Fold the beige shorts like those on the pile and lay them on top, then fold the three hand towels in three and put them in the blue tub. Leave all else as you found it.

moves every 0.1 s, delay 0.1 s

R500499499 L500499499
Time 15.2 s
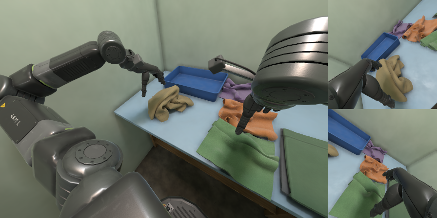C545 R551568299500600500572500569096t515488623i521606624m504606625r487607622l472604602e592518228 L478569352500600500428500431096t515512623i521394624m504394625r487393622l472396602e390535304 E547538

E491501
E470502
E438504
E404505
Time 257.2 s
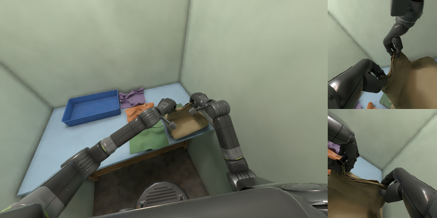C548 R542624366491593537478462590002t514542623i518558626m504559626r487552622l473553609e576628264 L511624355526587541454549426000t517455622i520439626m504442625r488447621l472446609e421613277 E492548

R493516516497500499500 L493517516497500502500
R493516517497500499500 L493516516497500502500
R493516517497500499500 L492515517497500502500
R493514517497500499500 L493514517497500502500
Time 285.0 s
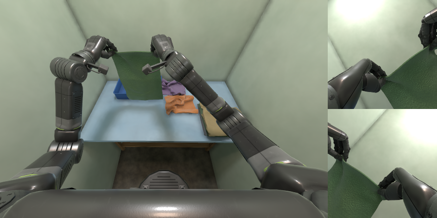C552 R487560378470561573477421557000t515541625i522552626m504552625r488547622l472549609e568594302 L439561378519561577486579440000t514452621i523445626m503445625r487452622l472450609e406608279 E500552

hold
hold
hold
R502499498 L502499498
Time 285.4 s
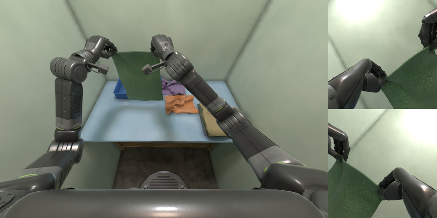C552 R487560378470561573477421557000t515541625i522552626m504552625r488547622l472549609e567594302 L439560378519561577486579440000t514452621i523445626m503445625r487452622l472450609e406608279 E500552

hold
L502498499
R502498499 L502498499
hold
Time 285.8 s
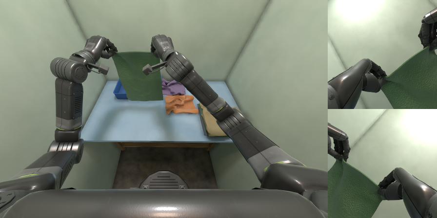C552 R487560378470561573477421557000t515541625i522552626m504552625r488547622l472549609e568594302 L440561378519561577486579440000t514453621i523445626m503445625r487452622l472450609e406608279 E500552

hold
hold
hold
hold
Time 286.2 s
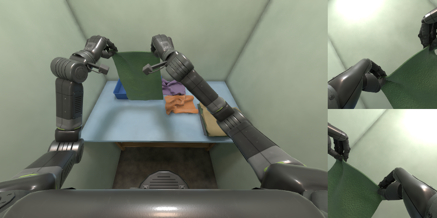C552 R487560378470561573477421557000t515541625i522552626m504552625r488547622l472549609e568594302 L440560378519561577486579440000t514452621i523445626m503445625r487452622l472450609e407608279 E500552

hold
hold
hold
hold
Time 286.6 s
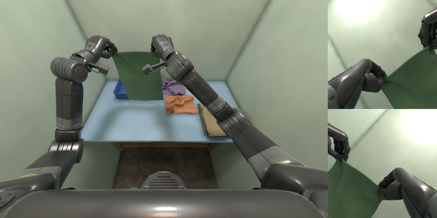C552 R487560378470561573477421557000t515541625i522552626m504552625r488547622l472549609e568594302 L440560378519561577486579440000t514452621i523445626m503445625r487452622l472450609e407608279 E500552

hold
hold
hold
hold
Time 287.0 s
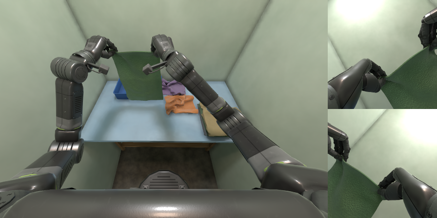C552 R487560378470561573477421557000t515541625i522552626m504552625r488547622l472549609e568594302 L440560378519561577486579440000t514452621i523445626m503445625r487452622l472450609e407608279 E500552

R502505503499500500500 L501504503500500501500
R502511507 L502510507499500501500
R502519509498500499500 L502518510498501501500
R502523508498500499500 L503523509498501501500
